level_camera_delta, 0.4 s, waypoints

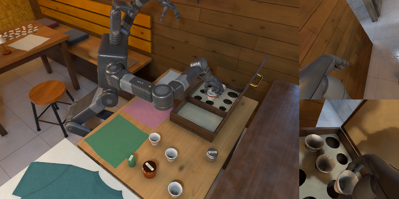R 354 789 932, 0 100 0, 99 0 -12, 47, tips 15 16 124, 24 78 125, 7 78 125, -10 41 60, -21 41 54. L 131 548 1479, 0 100 0, -100 0 -5, 96, tips 15 12 123, 21 -106 124, 4 -106 125, -13 -107 122, -28 -104 102. Base. Camera 899, -2 67 75, 100 2 0

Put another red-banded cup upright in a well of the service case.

R499513500500500500485t501506499i499496499m500499500r500500500l500500500 L500500500 B500500500
